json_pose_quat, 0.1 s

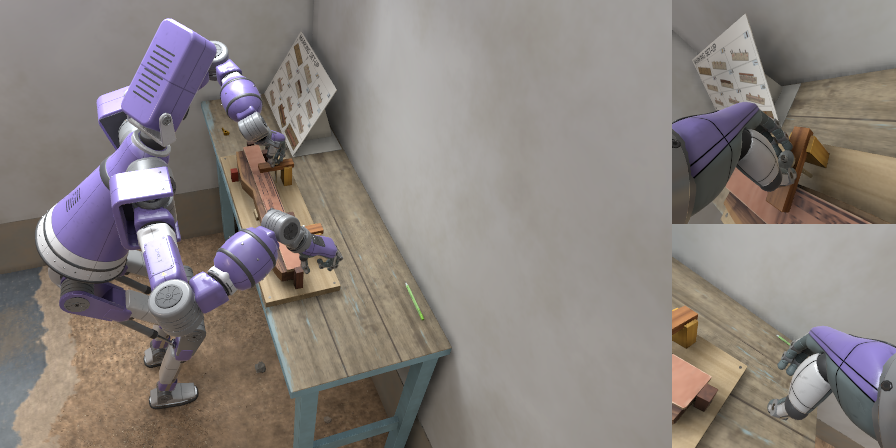R 453 -371 972, 1 0 -100, 100 0 1, 44, tips 15 17 124, 24 76 125, 6 76 125, -10 40 66. L 477 152 902, 0 0 -100, -71 -71 0, 24, tips 14 -27 124, 24 -66 125, 5 -66 125, -11 -43 56. Base. Camera 109 -1254 2107, 28 64 -72, 94 -33 7
{"right": {"position": [0.453, -0.371, 0.972], "rotation": [0.002, 0.706, 0.708, 0.002], "gripper": 0.044, "thumb": [0.015, 0.017, 0.124], "index": [0.024, 0.076, 0.125], "middle": [0.006, 0.076, 0.125], "ring": [-0.010, 0.040, 0.066]}, "left": {"position": [0.477, 0.152, 0.902], "rotation": [0.000, 0.924, -0.382, 0.001], "gripper": 0.024, "thumb": [0.014, -0.027, 0.124], "index": [0.024, -0.066, 0.125], "middle": [0.005, -0.066, 0.125], "ring": [-0.011, -0.043, 0.056]}, "base": [0.000, 0.000, 0.000]}

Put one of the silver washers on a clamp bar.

{"right": {"ring": [-0.010, 0.041, 0.065]}, "left": {"gripper": 0.043, "thumb": [0.015, -0.016, 0.124], "index": [0.024, -0.080, 0.125], "middle": [0.006, -0.078, 0.125], "ring": [-0.011, -0.042, 0.061]}}
